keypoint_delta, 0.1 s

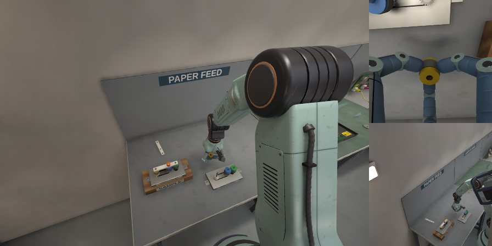R 134 624 419, -1 100 1, -97 -1 24, 21, tips 0 -19 131, 15 10 131, -17 8 131. Base. Camera 1571, 0 67 74, 100 0 0

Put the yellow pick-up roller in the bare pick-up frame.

R516482458485500498515500497t500512492i485488487m519493487 B500500500
